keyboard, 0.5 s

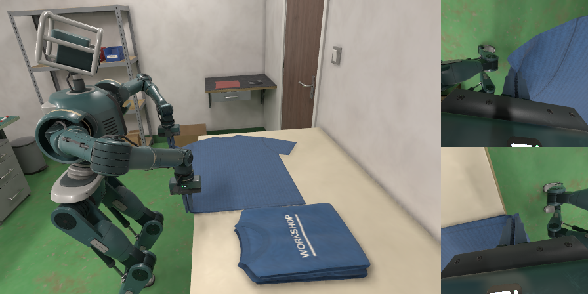R -155 640 810, 1 100 -1, -100 1 -5, 5. L -297 626 1305, 1 100 1, 100 -1 3, 4. Base. Camera 1467, -2 44 90, 100 6 0

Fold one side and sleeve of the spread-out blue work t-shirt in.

R> d6 r13 z2 L> d15 r27 w1 z2
